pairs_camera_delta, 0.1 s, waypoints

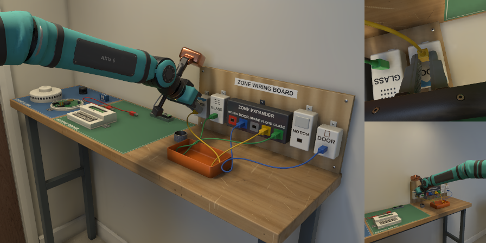R 45 -42 1125, 51 41 75, -73 -25 63, 13. Camera 447, 1 -93 -36

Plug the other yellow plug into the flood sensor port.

position x=-1 y=+1 z=-1 rotation rx=+0.0 ry=+0.1 rz=+0.2 grip=+10
